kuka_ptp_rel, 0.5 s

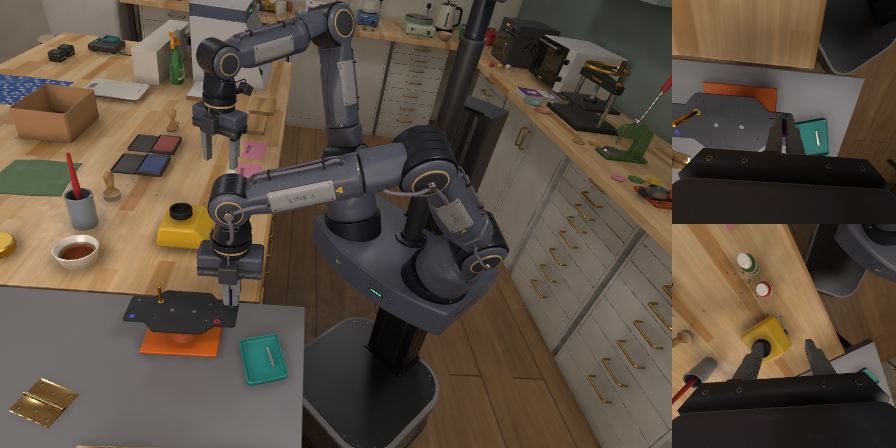R joints -10 2 -12 97 -20 81 159, 381 -310 214, 1 0 -100, -37 93 0, 60. L joints -29 53 2 66 -20 72 87, 532 -35 87, 1 0 -100, -75 66 0, 5. Torso joints 497. Camera 848 453 702, -62 -52 -59, -71 69 14

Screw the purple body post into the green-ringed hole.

R: PTP_REL {A1 0.01, A2 0.00, A3 -0.01, A4 0.05, A5 -0.01, A6 -0.05, A7 0.01}
L: PTP_REL {A1 7.01, A2 1.16, A3 13.29, A4 -0.44, A5 -10.38, A6 3.03, A7 -58.30}
L: GRIP(0.0)
